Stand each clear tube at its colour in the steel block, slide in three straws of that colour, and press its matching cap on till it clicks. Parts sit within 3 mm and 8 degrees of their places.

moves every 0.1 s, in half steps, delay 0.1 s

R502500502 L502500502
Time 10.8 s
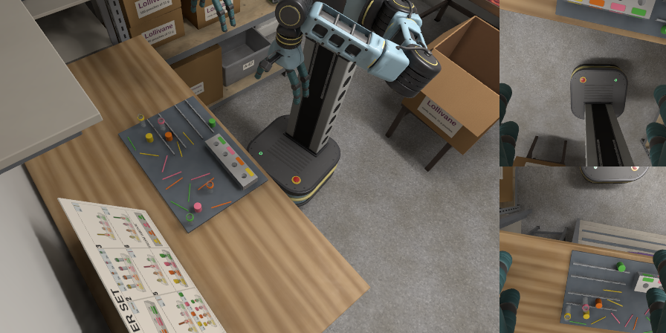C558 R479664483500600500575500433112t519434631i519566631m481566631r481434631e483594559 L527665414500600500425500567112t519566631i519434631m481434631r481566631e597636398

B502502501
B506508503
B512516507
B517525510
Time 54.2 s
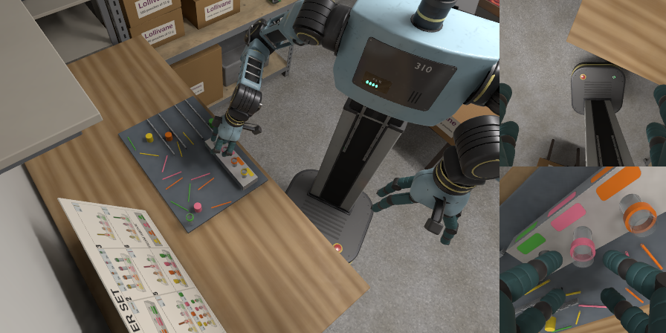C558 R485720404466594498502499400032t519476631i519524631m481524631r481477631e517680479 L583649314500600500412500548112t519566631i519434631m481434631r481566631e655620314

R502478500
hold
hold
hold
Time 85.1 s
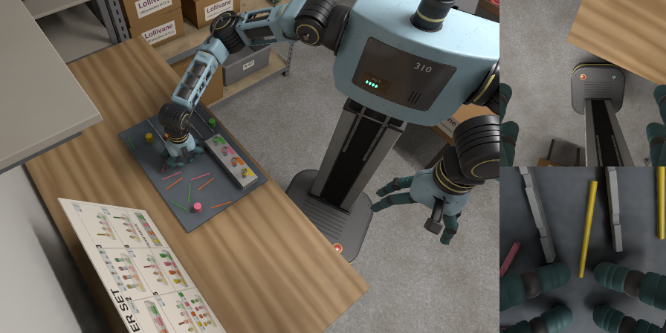C558 R456742401500600500588500547015t519484609i519515609m481515609r481484609e492665465 L583649314500600500412500548112t519566631i519434631m481434631r481566631e655620314

R504502502t500505500i500495500m500495500r500505500
hold
hold
R502502500t500505500i500495500m500495500r500505500
R502496500t500505500i500495500m500495500r500505500
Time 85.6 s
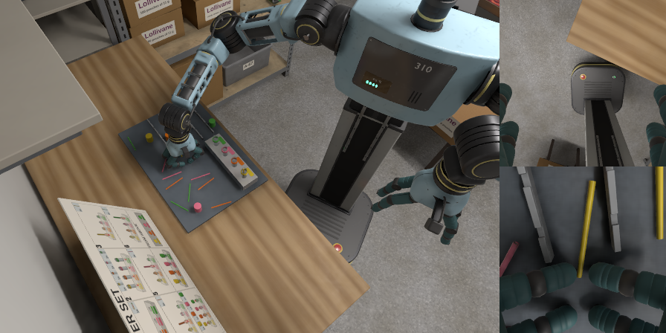C558 R456742401500600500588500547006t519489609i519511609m481511609r481489609e492666466 L583649314500600500412500548112t519566631i519434631m481434631r481566631e655620314

R502488500
R504466500t500505500i500495500m500495500r500504500
R510440496496502500500t500502499i500497498m500497498r500503498
R528412484482506498500t500506495i500491493m500491493r500509493e502466536
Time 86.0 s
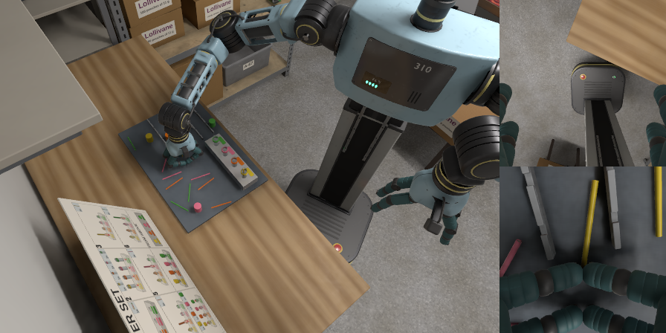C558 R456739401500600500588500547000t519494609i519507609m481506609r481493609e492663467 L582649314500600500412500548112t519566631i519434631m481434631r481566631e655620314

R550390469462510496500t500510491i500485486m500485487r500515487e529488556
R573380455440514493500t500511491i500484486m500484486r500516486e567530571
R589378451424520489500t500510492m500485487r500515487
R599386451414522485500t500508494i500487489m500488489r500513489
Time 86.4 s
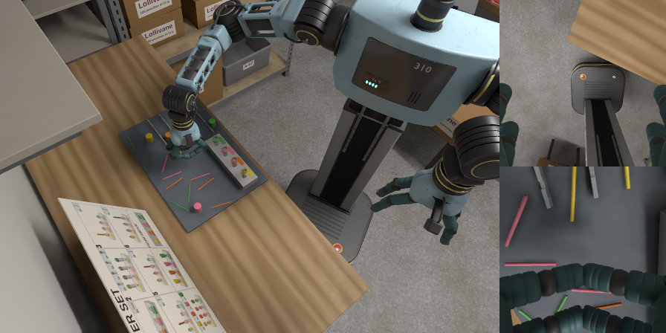C558 R465721394502597477591508541000t519496607i519505608m481504607r481495607e501665478 L583649314500600500412500548112t519566631i519434631m481434631r481566631e655620314

R603398455408524481500t500504496i500492493m500492493r500508493
R608414459404522477500t500501499i500496497m500497497r500503497
R608428465404520475500t500498501i500501500m500502500r500498500
R606442473404518473500t500498500i500502500m500502500
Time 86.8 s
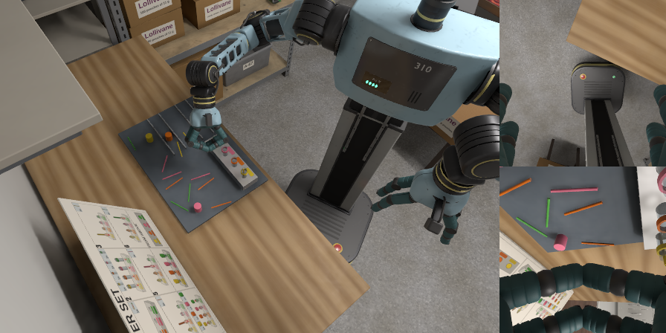C558 R482705386505572431596514522000t519494608i519506608m481505608r481494608e528680485 L583649315500600500412500548112t519566631i519434631m481434631r481566631e655620314

R602456479404514471500t500498500
R592476487406512469500
R580492493412508471500t500504497i500494495m500494495r500506495
R556506495432506479500t500508493i500488489m500488489r500512489
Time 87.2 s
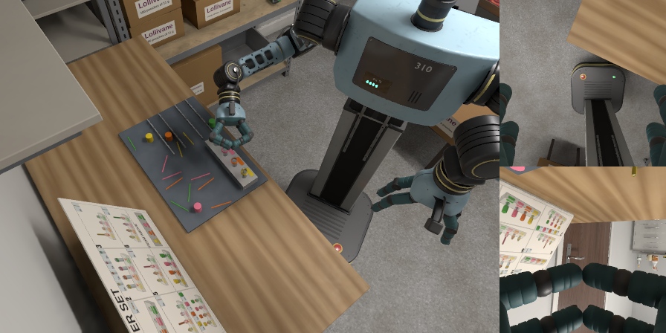C558 R499698382507526404599506509000t519492608i519507608m481507608r481492608e558686480 L583649314500600500412500548112t519566631i519434631m481434631r481566631e655620314

R536514498456504487500t500510492i500486487m500486487r500514487
R518518500476502492500t500506496i500491493m500491493r500509493
R508518502t500502499i500496497m500496497r500504497
Rt500498502i500501501m500501501r500499501
